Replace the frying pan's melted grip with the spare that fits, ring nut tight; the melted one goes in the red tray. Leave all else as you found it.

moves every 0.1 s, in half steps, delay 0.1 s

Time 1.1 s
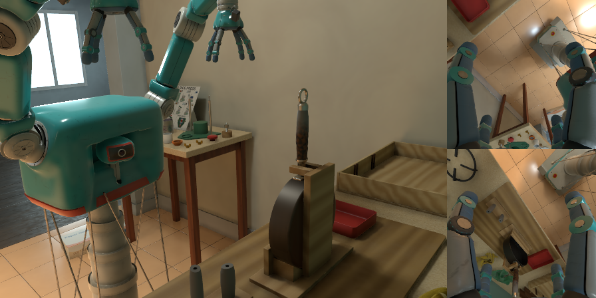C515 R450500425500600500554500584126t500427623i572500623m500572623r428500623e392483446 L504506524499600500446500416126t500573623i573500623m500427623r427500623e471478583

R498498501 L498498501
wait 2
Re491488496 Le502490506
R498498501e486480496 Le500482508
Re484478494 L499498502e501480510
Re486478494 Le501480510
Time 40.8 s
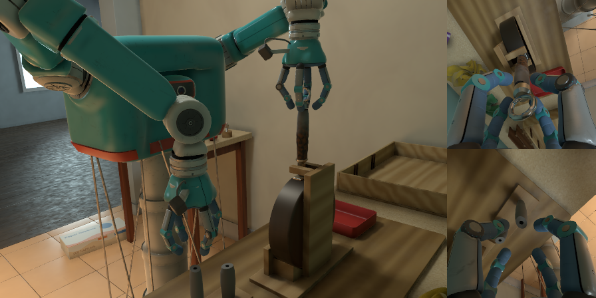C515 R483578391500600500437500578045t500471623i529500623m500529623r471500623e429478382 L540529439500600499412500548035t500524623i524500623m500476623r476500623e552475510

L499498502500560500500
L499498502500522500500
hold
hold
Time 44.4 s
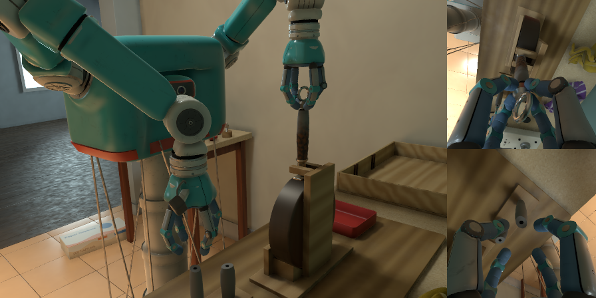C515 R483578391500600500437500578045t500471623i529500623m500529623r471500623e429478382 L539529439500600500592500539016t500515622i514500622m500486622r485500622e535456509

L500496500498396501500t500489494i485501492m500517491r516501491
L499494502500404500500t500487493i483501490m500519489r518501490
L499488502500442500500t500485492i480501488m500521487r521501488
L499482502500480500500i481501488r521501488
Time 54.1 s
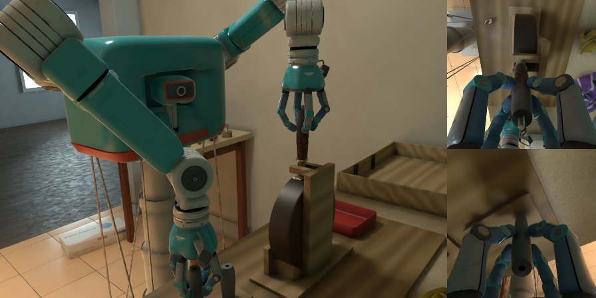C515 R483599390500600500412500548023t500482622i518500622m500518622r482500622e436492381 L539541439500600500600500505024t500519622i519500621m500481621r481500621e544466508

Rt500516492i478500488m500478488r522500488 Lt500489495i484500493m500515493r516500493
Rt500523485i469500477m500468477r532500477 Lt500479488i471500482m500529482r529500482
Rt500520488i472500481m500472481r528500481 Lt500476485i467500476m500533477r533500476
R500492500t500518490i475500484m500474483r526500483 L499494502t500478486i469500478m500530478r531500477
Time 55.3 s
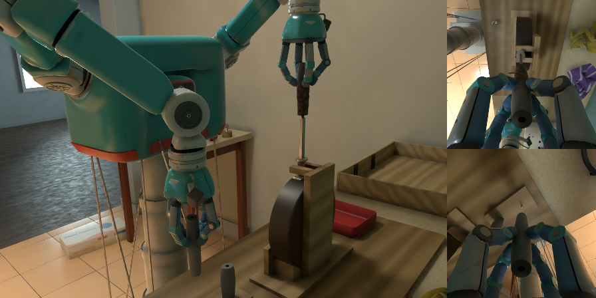C515 R483572390500600500418500558019t500484622i516500621m500516621r484500622e426477382 L540515439500600500600500505019t500516621i516500621m500484621r484500621e540458511

R519398517501526502500 L524448539
R529400521501526502500 L546482566
R539404526500526500500 L557506582
R542408532500526500500 L560516585t500482489i474500483m500526483
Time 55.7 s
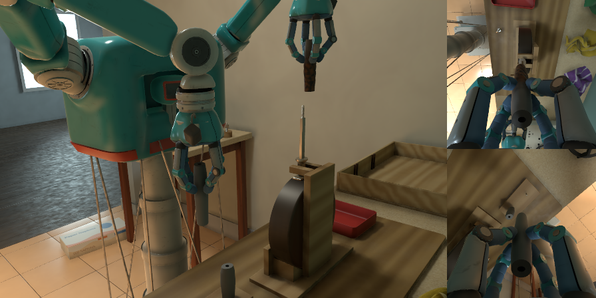C515 R488550394500600500431500573019t500484622i516500621m500516621r484500622e424466386 L546507449500600500600500505019t500516621i516500621m500484621r484500621e543452519

R543410535500526500500e531458535 L555526582
R545410535500528500500 L554534578r526500483
R548412536500528500500 L551548575
R548414536500526500500 L546560566e531514558
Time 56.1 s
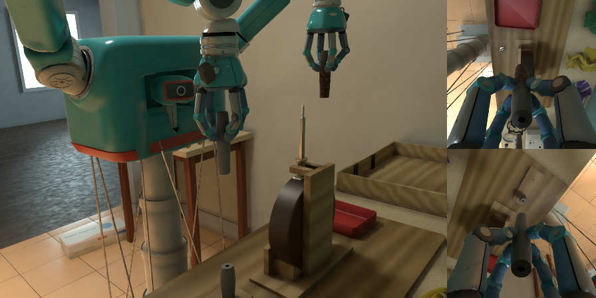C515 R499531401500600500448500585019t500484622i516500621m500516621r484500622e429457393 L559514467500600500600500505019t500516621i516500621m500484621r484500621e553452537

R548414536500526500500 L539572556
R548416538500526500500 L530580546
R552426543500526500500 L523588537
R558436550500526500500 L521592529
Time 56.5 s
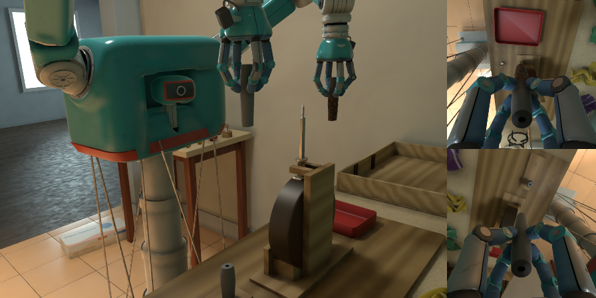C515 R510512409500600501466500594019t500484622i516500621m500516621r484500622e437451402 L566531478500600500600500505019t500516621i516500621m500484621r484500621e560457547

R561448553500524500500 L518596526
R560460558500522500500 L517596524
R559474562500520500500 L518596526
R559484562498518501500i478500487 L515594525e519540493
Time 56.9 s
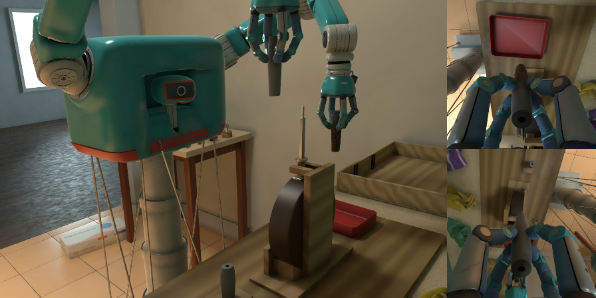C515 R523503421500600501484499599019t500484622i516500621m500516621r484500622e450449413 L571553484500600500600500505019t500516621i516500621m500484621r484500621e566466549

R559492562500516500500 L512594521e517542487
R557496561500514500500 L511592518e516546483
R545498549500512500500 L508590512e515548479
R531498537499508498500 L505584509e512548478
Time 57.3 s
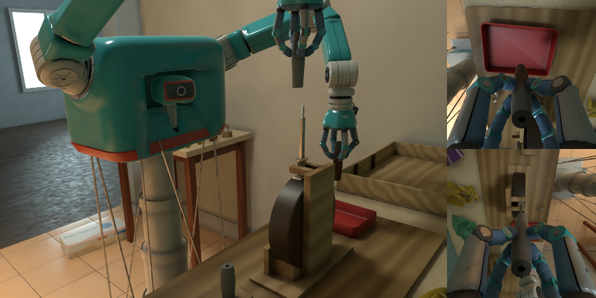C515 R536501435499600500495500600019t500484622i516500621m500516621r484500622e464453426 L574575488500600500600500505019t500516621i516500621m500484621r484500621e570475546

R514496521499504498500 L501568504e509542479
L499546502e504528484
R498496501 L499522502
hold
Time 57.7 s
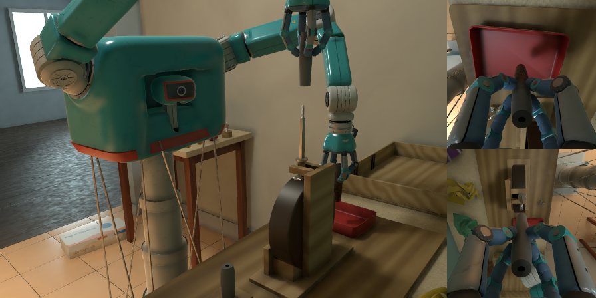C515 R540501438500600500498500600019t500484622i516500621m500516621r484500622e468455432 L574589489500600500600500505019t500516621i516500621m500484621r484500621e572484542

hold
L498496501
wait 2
R496516501 L498518501499500498500
R494536500500498500500 L496540501
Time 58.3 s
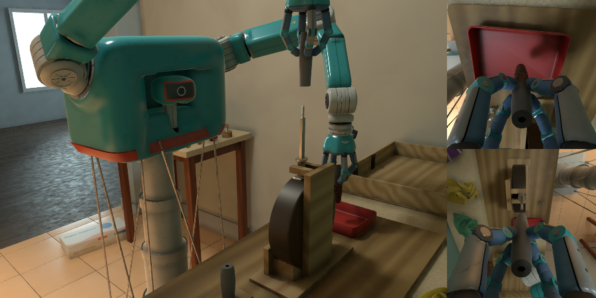C515 R540502438500600500498500600019t500484622i516500621m500516621r484500622e468455432 L574589489501600500600499505019t500516621i516500621m500484621r484500621e572485541

R493540498 L496548501499500498500
R496534499499498498500 L498546501
R496528501 L501534502
R496524501 L499520502
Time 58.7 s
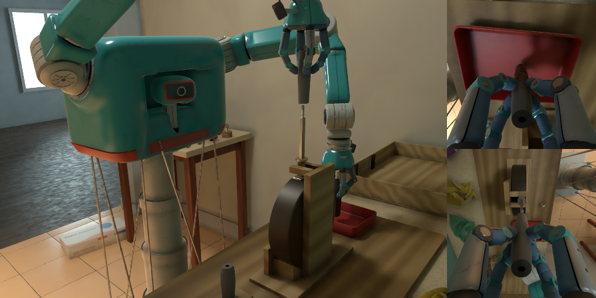C515 R539511438501600500497500600019t500484622i516500621m500516621r484500622e467456428 L574600489501600500600499505019t500516621i516500621m500484621r484500621e572491538

R498524501e502502499 L498514501
R498528501 L498512501
R499532502
R498530501 L499502502
